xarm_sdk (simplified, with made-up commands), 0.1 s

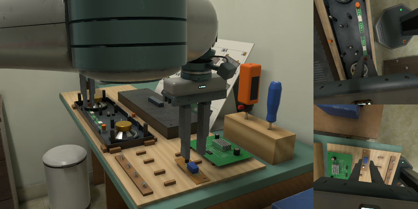R 497 -435 868, 0 0 -100, -99 16 0, 30. L 455 65 857, 0 0 -100, -99 14 0, 12. Base. Camera 97 -878 1167, 54 78 -31, 82 -57 -1
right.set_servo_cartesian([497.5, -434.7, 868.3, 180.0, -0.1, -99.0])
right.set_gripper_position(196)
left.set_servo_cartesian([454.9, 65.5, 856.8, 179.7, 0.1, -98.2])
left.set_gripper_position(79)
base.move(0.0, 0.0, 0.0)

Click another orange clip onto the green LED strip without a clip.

right.set_servo_cartesian([497.6, -434.9, 868.5, 180.0, -0.1, -99.0])
left.set_servo_cartesian([454.9, 65.1, 851.0, 180.0, 0.8, -98.2])
left.set_gripper_position(0)
